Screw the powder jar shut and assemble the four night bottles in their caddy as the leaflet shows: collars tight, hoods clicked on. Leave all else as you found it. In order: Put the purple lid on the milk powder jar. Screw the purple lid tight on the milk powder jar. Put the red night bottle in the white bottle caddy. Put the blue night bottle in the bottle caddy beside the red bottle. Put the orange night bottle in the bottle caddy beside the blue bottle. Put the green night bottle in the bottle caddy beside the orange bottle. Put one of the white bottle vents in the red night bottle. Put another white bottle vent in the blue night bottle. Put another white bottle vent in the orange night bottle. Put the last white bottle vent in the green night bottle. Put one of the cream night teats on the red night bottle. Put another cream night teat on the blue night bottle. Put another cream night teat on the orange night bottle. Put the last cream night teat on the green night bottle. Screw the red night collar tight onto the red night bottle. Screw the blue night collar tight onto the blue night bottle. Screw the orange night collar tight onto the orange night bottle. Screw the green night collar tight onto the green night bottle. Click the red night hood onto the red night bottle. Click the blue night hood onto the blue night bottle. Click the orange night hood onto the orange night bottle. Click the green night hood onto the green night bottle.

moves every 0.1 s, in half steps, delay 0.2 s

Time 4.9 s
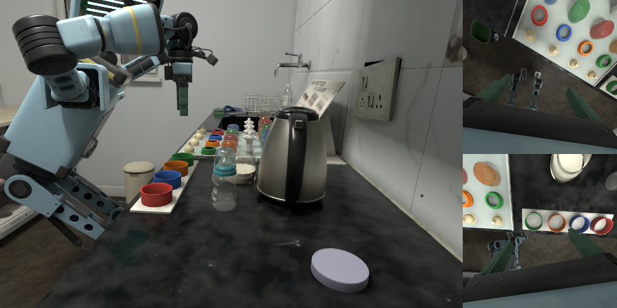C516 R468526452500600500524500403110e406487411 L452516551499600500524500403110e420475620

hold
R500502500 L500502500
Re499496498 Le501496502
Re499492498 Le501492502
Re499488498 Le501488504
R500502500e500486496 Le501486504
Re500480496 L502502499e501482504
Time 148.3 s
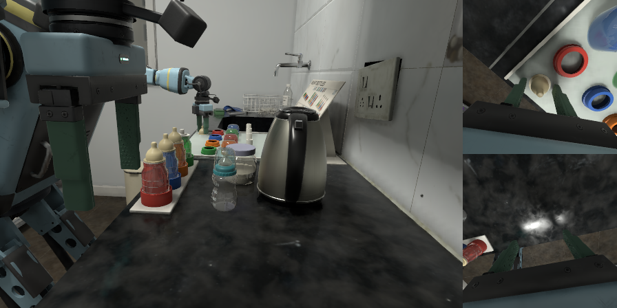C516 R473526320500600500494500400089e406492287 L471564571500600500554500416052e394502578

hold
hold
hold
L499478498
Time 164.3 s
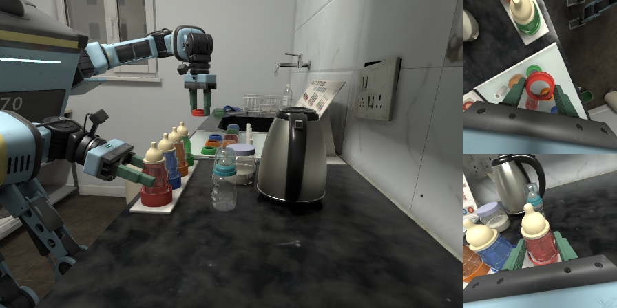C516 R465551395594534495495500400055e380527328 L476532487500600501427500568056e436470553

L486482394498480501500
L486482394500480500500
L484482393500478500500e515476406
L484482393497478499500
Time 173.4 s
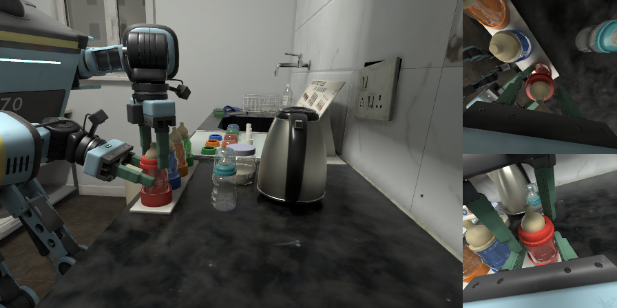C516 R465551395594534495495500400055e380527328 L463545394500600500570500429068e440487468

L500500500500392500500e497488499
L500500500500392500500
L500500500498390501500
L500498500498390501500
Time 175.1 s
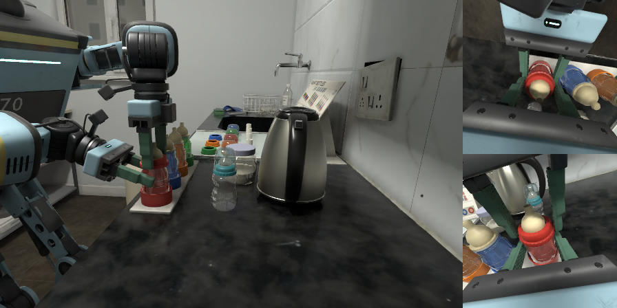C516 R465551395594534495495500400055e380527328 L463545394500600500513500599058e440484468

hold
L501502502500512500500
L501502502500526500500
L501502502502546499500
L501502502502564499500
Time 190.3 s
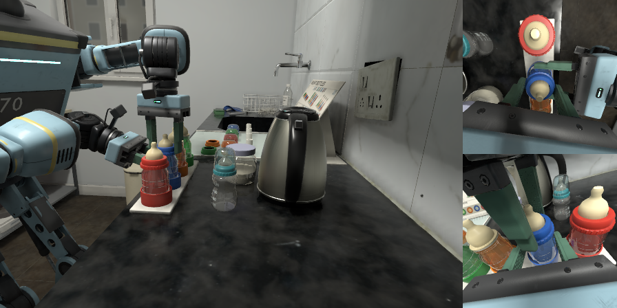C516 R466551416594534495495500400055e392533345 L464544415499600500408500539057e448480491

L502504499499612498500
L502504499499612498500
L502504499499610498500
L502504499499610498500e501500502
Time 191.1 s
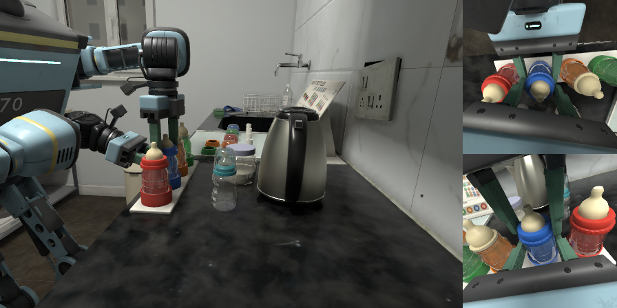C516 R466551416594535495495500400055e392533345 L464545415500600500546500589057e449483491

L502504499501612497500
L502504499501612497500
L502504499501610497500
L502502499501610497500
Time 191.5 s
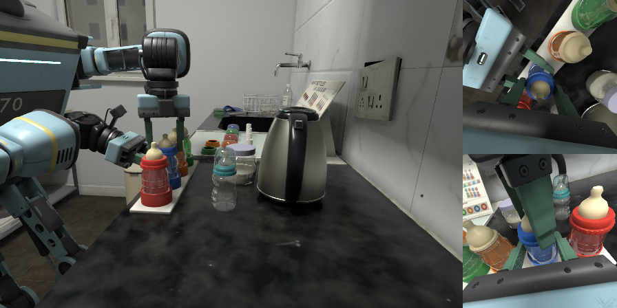C516 R466551416594534495495500400055e392533344 L464545415500600500597500526057e449485491

L502502499501610497500
L502502499501610497500
L502502499499612496500
L502502499499612496500
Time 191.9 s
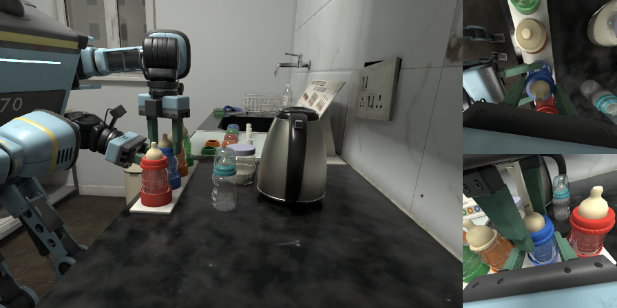C516 R466551416594534495495500400055e392533345 L464545415499600501585501447057e449487491

L502502499499610498500
L502502499499610498500
L502502499499610498500
L502502499499610498500
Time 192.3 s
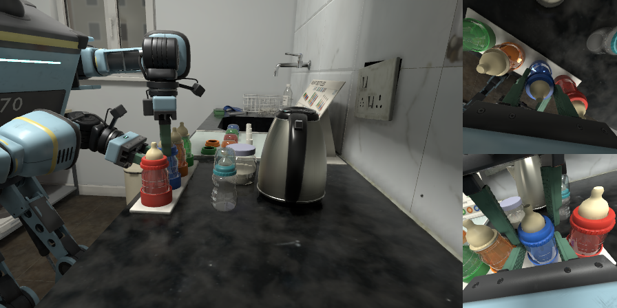C516 R466551416594534495495500400055e392533345 L464545415500600501517501401057e449488491

L500502500500610500500e501500502
L500500500500610500500
L500500500500606500500
L500500500500586500500
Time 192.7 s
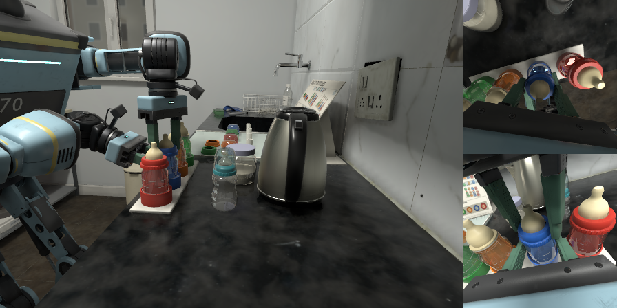C516 R466551416594535495495500400055e392533345 L464545415500600500438500421057e449489491

L500500500500562500500
L500500500500534500500
hold
hold
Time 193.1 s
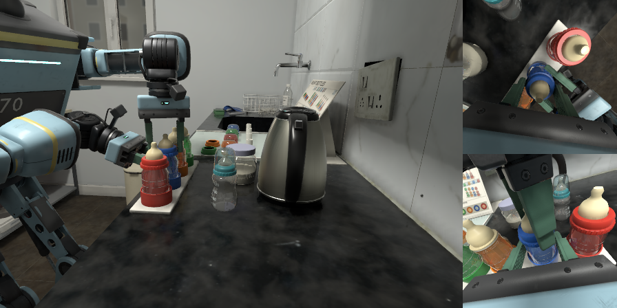C516 R466551416594535495495500400055e392533345 L464545415500600500405500468057e449489491

L500500500500500500512
hold
hold
hold
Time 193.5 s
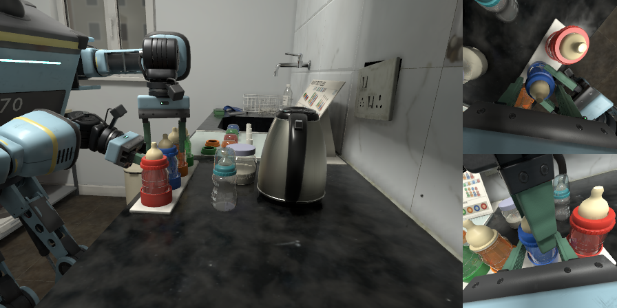C516 R466551416594535495495500400055e392533345 L464545415500600500405500470069e449489491

L500500500500496500500
L500500500500476500500
L500500500500452500500
L500500500500424500500
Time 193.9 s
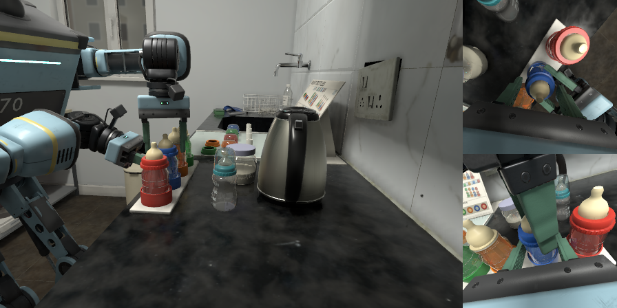C516 R466551416594535495495500400055e392533344 L464545415500600500406500466069e449489491

L500500500498402501500
L500500500498392501500e500492500
L500500500498390501500
L500500500499390503500
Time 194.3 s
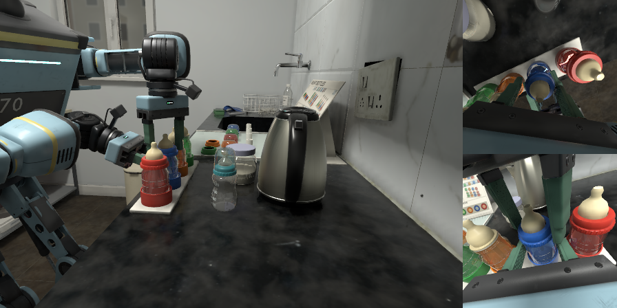C516 R466551416594535495495500400055e392533344 L464545415500600500443500418069e449489491

L500500500499390503500
L500500500498392501500
L500500500498392501500
L500500500499390503500e499490498
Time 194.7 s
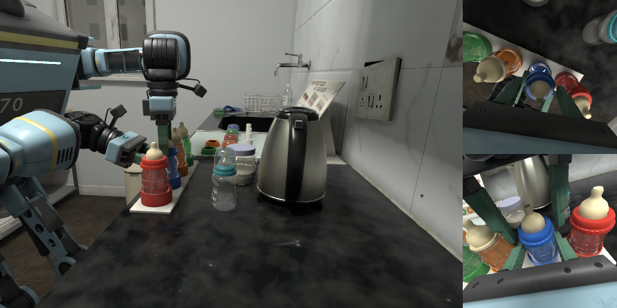C516 R466551416594535495495500400055e392533344 L464545415500600500522500403069e449488491

L500500500499390503500
L502500499500390500500
L500500500500390500500
L500500500498392501500
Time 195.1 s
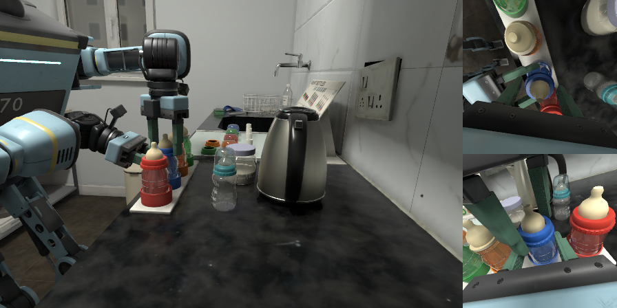C516 R466551416594535495495500400055e392533344 L464545415500600500587500451069e449486491

L500500500498392501500
L500500500499390503500
L500500500499390503500
L500500500500392500500
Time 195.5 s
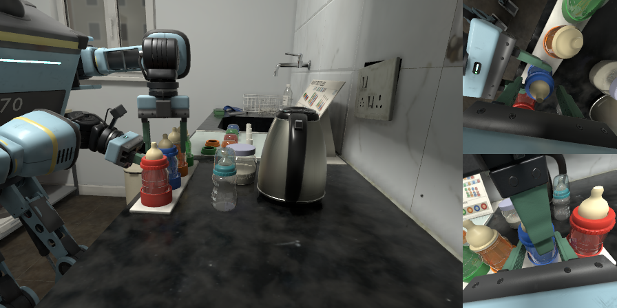C516 R466551416594535495495500400055e392533344 L464545415500600500595500531069e449486491

L500500500500394500500e497484499
L500500500498414501500
L500500500498438501500
L500502500500466500500
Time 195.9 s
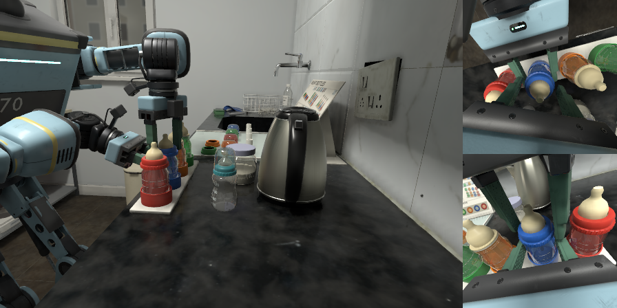C516 R466551416594535495495500400055e392533344 L464545415500600500544500590069e449484491

hold
hold
L500500500500500500477
hold
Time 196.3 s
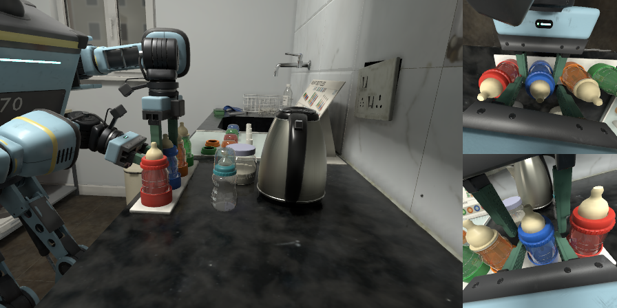C516 R466551416594535495495500400055e392533344 L464545415500600500524500597069e449483491

hold
hold
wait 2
L500502500500512500500
L500502500500528500500
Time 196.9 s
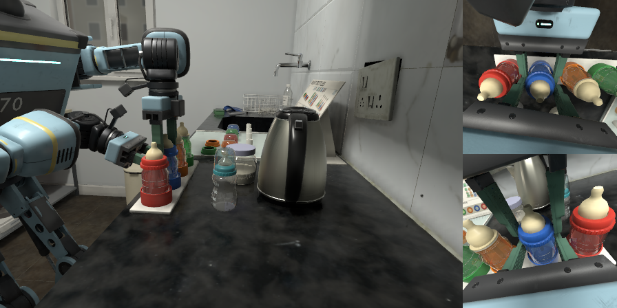C516 R466551416594535495495500400055e392533345 L464545415500600500524500597057e449483491

L500502500502546499500
L500502500502564499500
L500502500502582499500
L501502502502596499500
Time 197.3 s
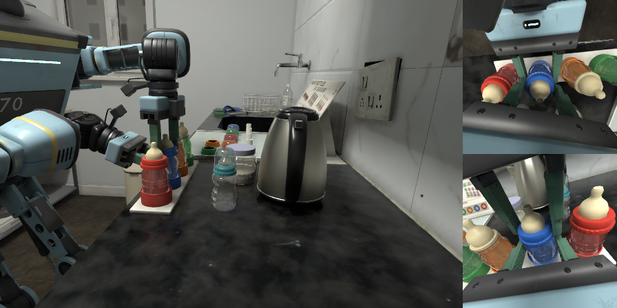C516 R466551416594534495495500400055e392533345 L464545415500600500543500590057e449484491

L501502502502604499500
L501502502501604497500
L501502502501604497500
L503502501501606497500
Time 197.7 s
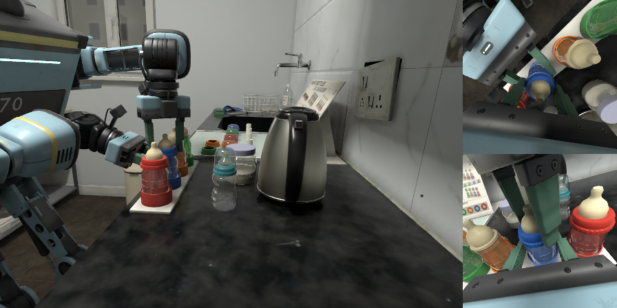C516 R466551416594534495495500400055e392533345 L464545415499600500591501542057e449486491

L503502501503606497500
L503502501500604496500
L503502501500604496500
L504502500500604496500
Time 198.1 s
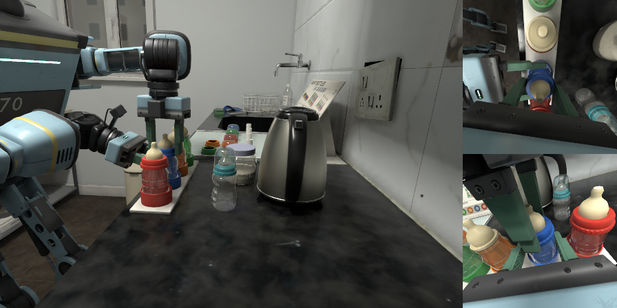C516 R466551416594534495495500400055e392533345 L464545415498600500593502464057e449487491

L504500500499604496500
L504500500499604496500
L504500499499604496500
L504500499499602496500
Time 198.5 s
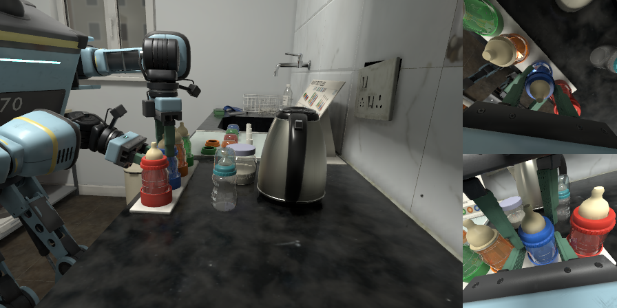C516 R466551416594534495495499400055e392533345 L464545415499600501541501409057e449488491

L502500499497590499500e501496504
L502500499497574499500
L502500499497554499500
L502500499497538499500
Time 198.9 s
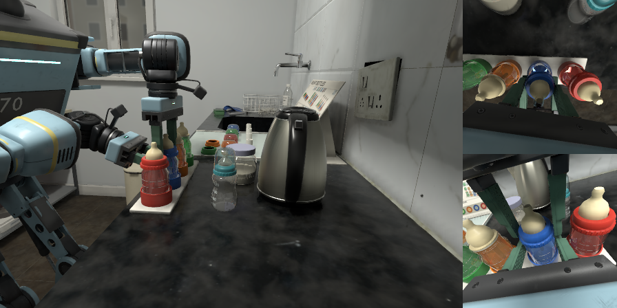C516 R467551416594535495495499400055e393533345 L464546415500600501468501405057e449488491

L502500499498530501500
L502500499498528501500
L502500499498528501500
L502500499498528501500
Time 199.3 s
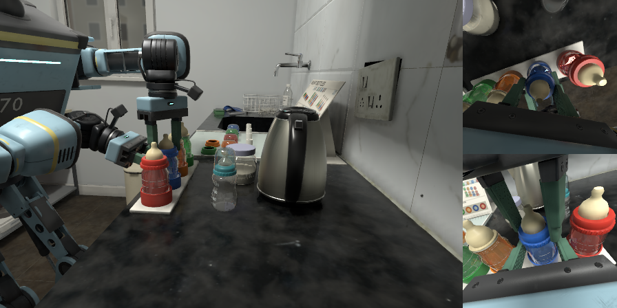C516 R467551416593535494494499400055e393533345 L464546415500600501440501420057e449488491

R498500501 L500498500500522500500
L500498500500514500500
L500498500500512500500
L500498500500514500500
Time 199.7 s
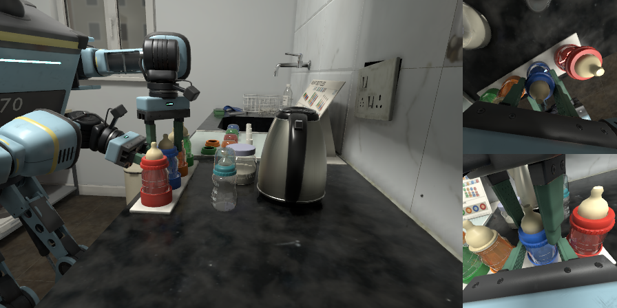C516 R467551416594535494493500400055e393533345 L464546415500600500427500432056e449489491

R500500500500500500500 L500500500500500500500
hold
L500500500500496500500
L500500500
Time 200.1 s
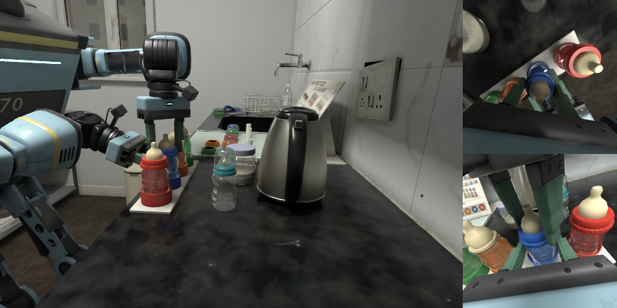C516 R467551416594535493493500400055e393534345 L464546415499600500424499435056e449489491

hold
R500500500500502500517 L500500500500498500512
hold
hold
hold
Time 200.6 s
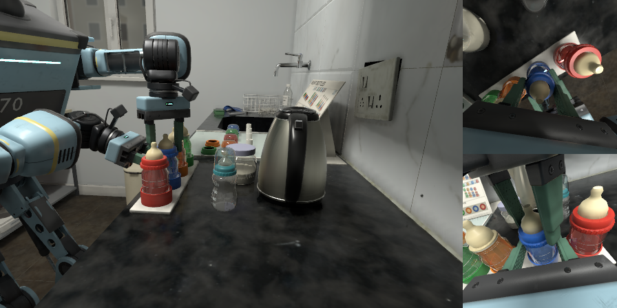C516 R467551416594535494493500400055e393533345 L464546415499600500424499435062e449489491

hold
hold
R483494500 L500480500
R465486503 L500456500500496500500
R448480505 L500432504500474500500
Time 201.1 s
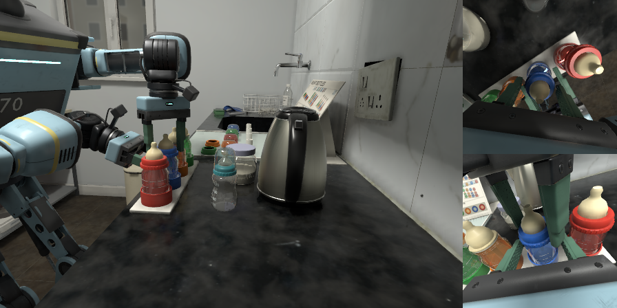C516 R467551416594535493493500400072e393534345 L464546415499600500425499434068e449489491

R442480512e497502499 L501422513500450500507
R458484536500498500500e516504524 L505426528500434500500
R479488562e530512555 L508440542500428500500
R495494575e535514572 L513462561499428503500
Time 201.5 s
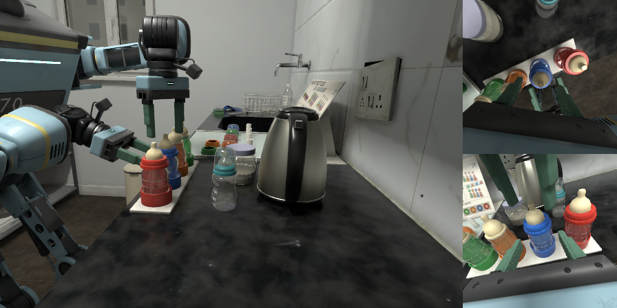C516 R456548417594535493493500400072e391535345 L464532416500600500439500421069e449482492

R503496574499500498500e530510572 L517480577498428501500
R504500559e522506556 L519504592500428500500
R503500540500498500500 L519516598501430502500
R502498521 L520524600499434503500
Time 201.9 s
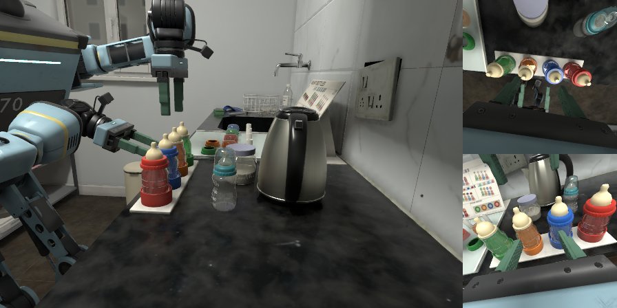C516 R454546432594534494494500400072e398537358 L467523429500600499489499401075e450477505

L520526600500434500500
L520526602500434500500e484508590
L520526600501434502500e480510585
L521524597501432502500e477510578
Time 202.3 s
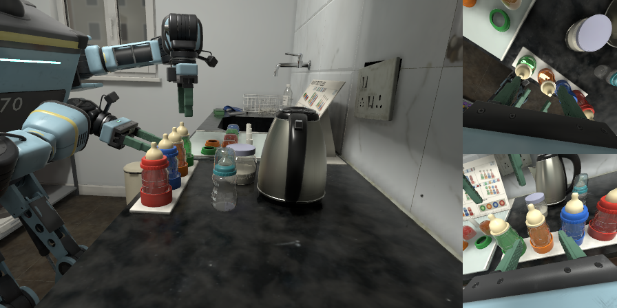C516 R454546437594534495494500400072e400537363 L471528451500600500540499409075e449479525

L519524593500430500500
L520522591500428500500
L519526592498428501500
L519524592498426501500
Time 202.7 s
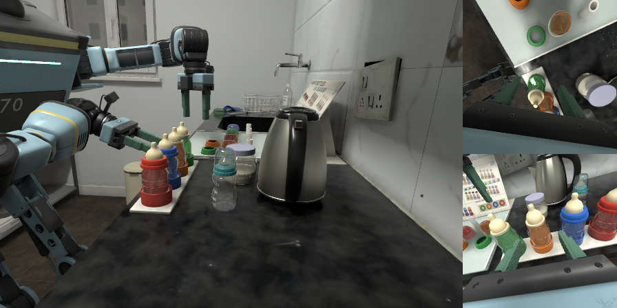C516 R454545437594534495494500400072e400538363 L476533472500600500581500441075e444481543

L519524592500426500500
L519526593500432500500e465510552
L520528595500436500500e463506549
L519530592500434500500
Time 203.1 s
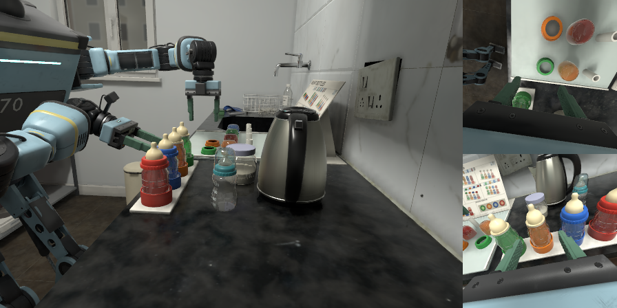C516 R454546437594534495495500400072e400538363 L480539492500600500600500493075e437485557

L518536583500432500500
L512538564501434502500
L510532541498440501500
L504524520500454500500
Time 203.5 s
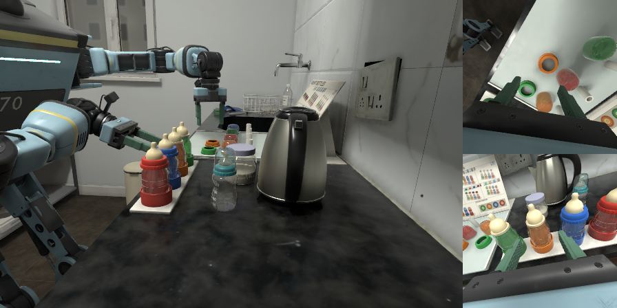C516 R454546437594534495495500400072e400537363 L484546512500600500590500543075e429488567

L501516508500468500500
L500508500500484500500
hold
L502500499
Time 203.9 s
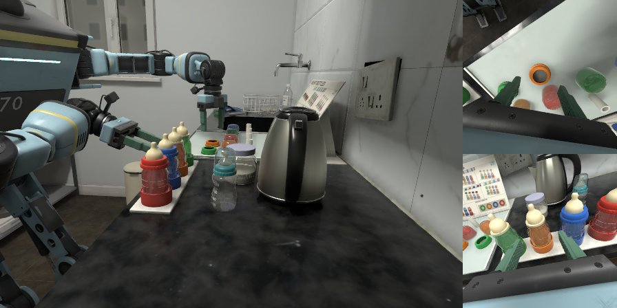C516 R454546437594534495494500400072e400537363 L485551518500600500569500572075e427490569

hold
R503502501 L500504500
R518510502 L500520500
R533520502 L500536500
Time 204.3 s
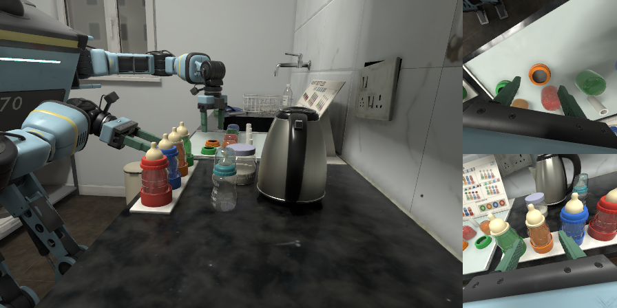C516 R454546437594534495494500400072e400537363 L486552518500600500568500574075e427490569

R543522500 L500548500
R544518498 L500552500
R540514497500500500500e507496502 L500544500499500498500
R530510499e510494503 L500530500e502502499
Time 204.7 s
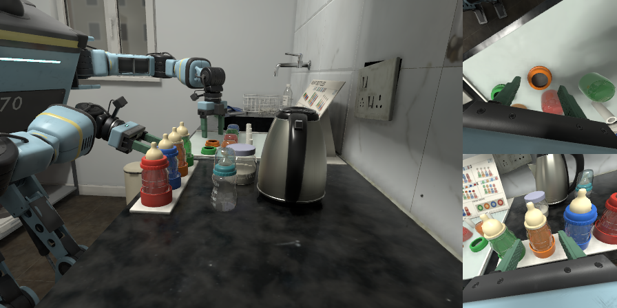C516 R461549438594534495494500400072e400537364 L485558518500600500568500574075e428493569

R515506500 L500516500
R504500500
hold
R500500500500500500473 L498500501500500500471
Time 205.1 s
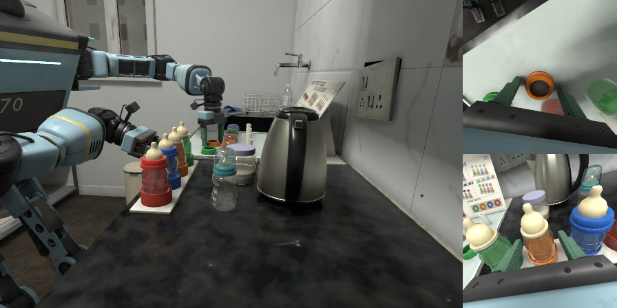C516 R467551437594534494494500400072e401537364 L486565518501600500568500574075e428494568

hold
L500500500
hold
hold
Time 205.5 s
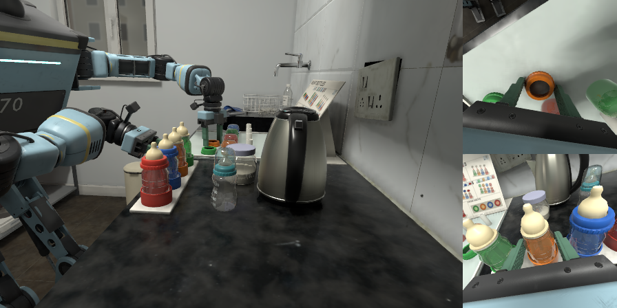C516 R467551437594534495494500400056e401537364 L485566518500600500568500574057e428494568

hold
L500480500500496500500
L499456498500488500500
L496432491500468500500
L495418481498450501500
